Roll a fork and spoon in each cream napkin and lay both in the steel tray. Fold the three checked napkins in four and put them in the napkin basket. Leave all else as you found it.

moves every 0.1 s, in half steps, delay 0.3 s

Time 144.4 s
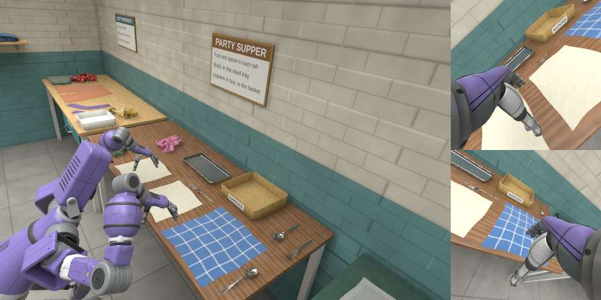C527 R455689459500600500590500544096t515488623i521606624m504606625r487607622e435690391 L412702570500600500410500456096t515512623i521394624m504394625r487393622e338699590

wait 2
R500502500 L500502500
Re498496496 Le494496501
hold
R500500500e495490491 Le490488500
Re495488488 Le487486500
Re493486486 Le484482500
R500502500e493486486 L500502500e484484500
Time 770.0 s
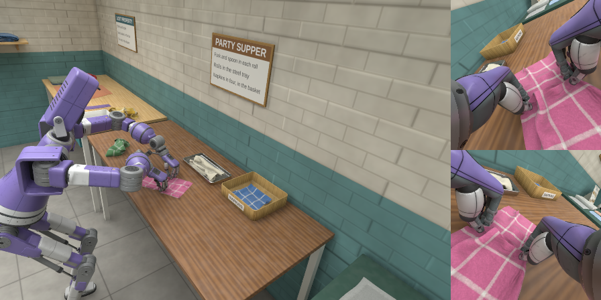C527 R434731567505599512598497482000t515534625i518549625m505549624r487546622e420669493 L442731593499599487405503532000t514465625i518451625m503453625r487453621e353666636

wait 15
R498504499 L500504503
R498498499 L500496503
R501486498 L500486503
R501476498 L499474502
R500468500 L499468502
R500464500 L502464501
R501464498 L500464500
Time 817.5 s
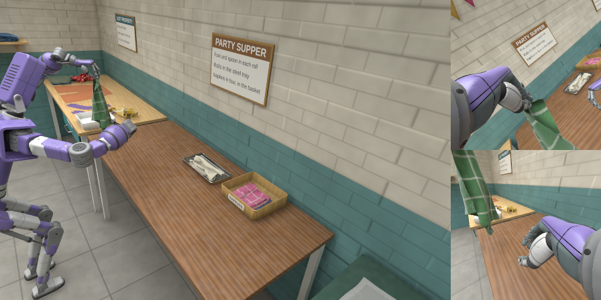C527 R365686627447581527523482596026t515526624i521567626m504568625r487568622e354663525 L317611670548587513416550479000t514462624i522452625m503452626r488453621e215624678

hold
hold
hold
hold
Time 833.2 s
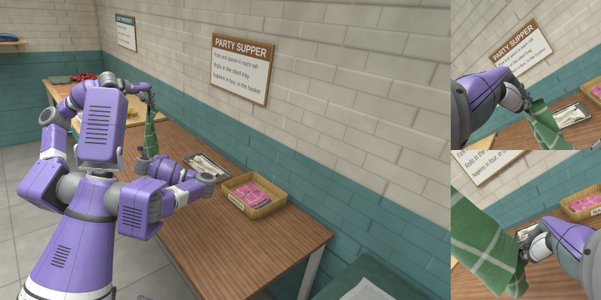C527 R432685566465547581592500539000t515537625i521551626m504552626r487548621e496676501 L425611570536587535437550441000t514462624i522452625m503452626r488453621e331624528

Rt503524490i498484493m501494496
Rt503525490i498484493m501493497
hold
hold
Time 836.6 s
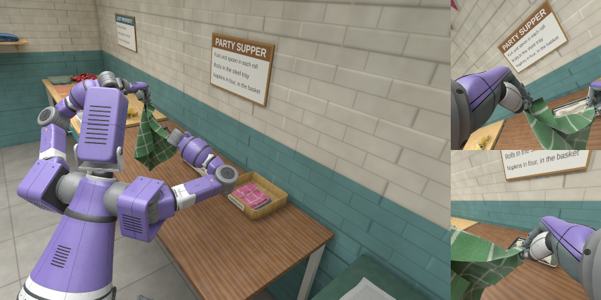C527 R460661571461577551563482575000t514541625i522551626m504548625r487547621e518653482 L418613579529588538446548430000t514462624i522452625m503452626r488453621e330624527

R524458517495486478500 L484520529499492502500
R526460519493486477500 L486522530499492502500
R524462517493488477500 L486524530499490502500
R523466519495488478500 L487524531496490502500
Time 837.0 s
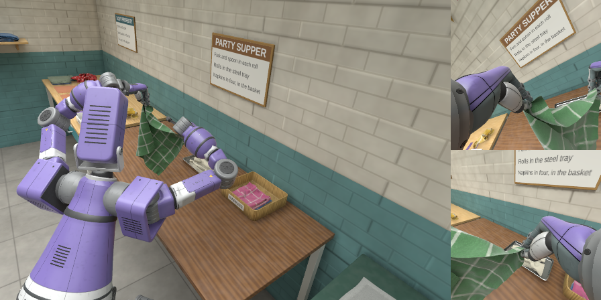C527 R466652575469585543552477582000t514541624i522551626m504548625r487547621e516646483 L415617584526589537450545426000t514462624i522452625m503452626r488453621e330625528

R523472519495486478500 L486524533496492502500
R522478521493486477500 L489526532497492503500
R522484523495488478500 L489526532497490503500
R518488525498490480500 L492528535497490503500
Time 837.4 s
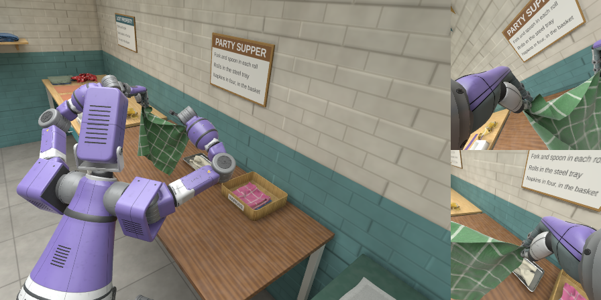C527 R471645578480591537540473588000t514541624i522551626m504549625r487547621e513641485 L412622591522590537454543422000t514462624i522452625m503452626r488453621e330628529

R517490527500492482500 L495530537496490505500
R513490531501494480500 L500532541496490505500e521498506
R511492534502494481500e479484516 L503534544496490505500e524502509
R509494536502494481500 L505534545496490505500e527508512
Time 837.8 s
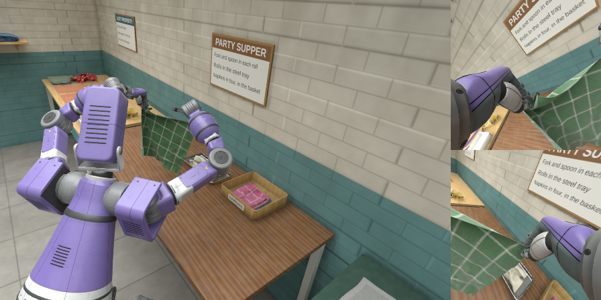C527 R476642583491594533528471592000t513541624i522551626m504549625r487547621e509638489 L410627598518592536459540418000t514462624i522452625m503452626r488453621e332629531

R508494535501494483500 L506534543496490505500e531506513
R505498532500494484500 L505530538497492503500
R502498523500494490500 L504524529497494503500
R502498517501496493500 L501518521
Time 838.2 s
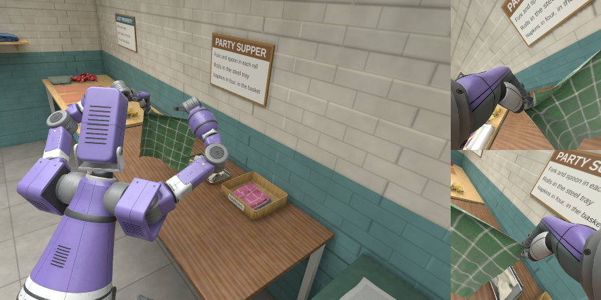C527 R479640590503594533519467592000t513541624i522551626m504549625r487547621e505636492 L410635607512593534463536414000t514462624i522452625m503452626r488453621e338630533

L502508510
L500502503502498501500
L500500500
L500500500500500500500
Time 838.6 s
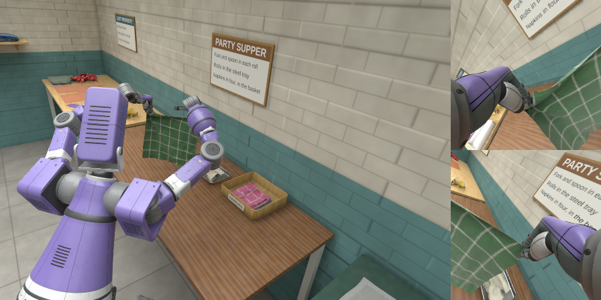C527 R479640595508594533513466593000t513541624i522551626m504549625r487547621e502635495 L411639613509594533466534412000t514461624i522452625m503452626r488453621e342631534

hold
hold
hold
hold
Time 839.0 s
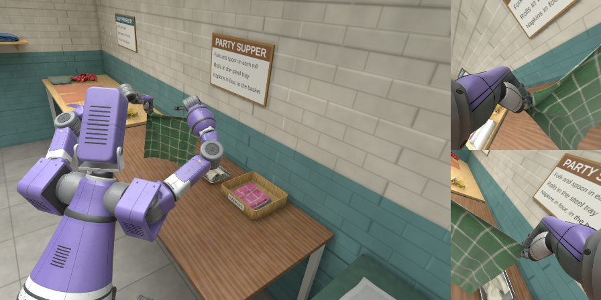C527 R479640595508594533513466593000t513541624i522551626m504549625r487547621e502635495 L411639613509594533466534412000t514461624i522452625m503452626r488453621e342631534

hold
hold
hold
hold
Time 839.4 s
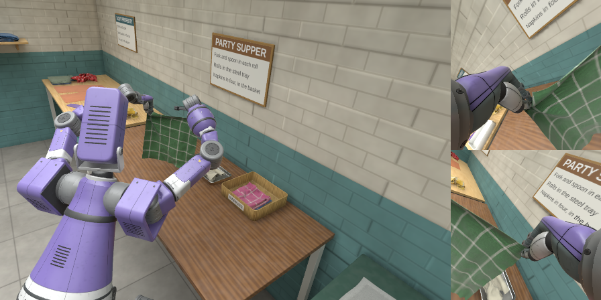C527 R479640595508594533513466593000t513541624i522551626m504549625r487547621e502635495 L411639613509594533466534412000t514461624i522452625m503452626r488453621e342631534

hold
hold
hold
hold
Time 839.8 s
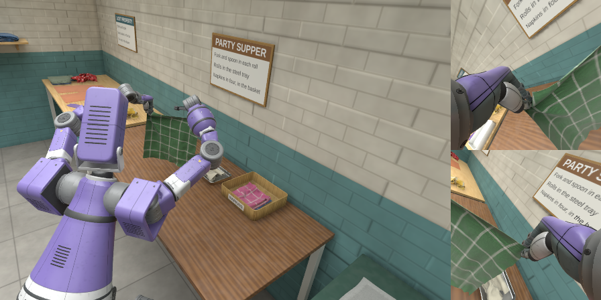C527 R479640595508594533513466593000t513541624i522551626m504549625r487547621e502635495 L411639613509594533466534412000t514461624i522452625m503452626r488453621e342631534

hold
hold
hold
hold
